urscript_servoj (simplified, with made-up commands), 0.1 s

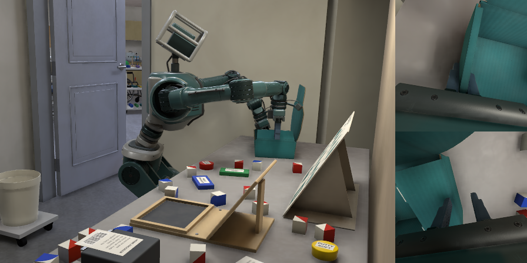R joints 102 26 -98 88 -79 88 -119, 495 -98 865, 1 -1 -100, -1 -100 1, 39. L joints 104 43 -116 115 63 -63 79, 500 169 786, 47 -1 -88, -3 -100 0, 9. Torso joints 246. Base. Camera 315 -1852 1218, -9 98 -19, 99 10 3
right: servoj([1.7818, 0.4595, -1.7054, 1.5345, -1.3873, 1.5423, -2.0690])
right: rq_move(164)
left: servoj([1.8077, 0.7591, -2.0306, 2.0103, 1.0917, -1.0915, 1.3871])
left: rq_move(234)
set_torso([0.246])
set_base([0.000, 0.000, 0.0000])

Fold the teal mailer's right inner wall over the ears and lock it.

right: servoj([1.7635, 0.4333, -1.7095, 1.5236, -1.3982, 1.5236, -2.0565])
right: rq_move(162)
left: servoj([1.7922, 0.7605, -2.0409, 2.0205, 1.0315, -1.0811, 1.4247])
left: rq_move(255)
set_base([0.000, 0.000, 0.0001])
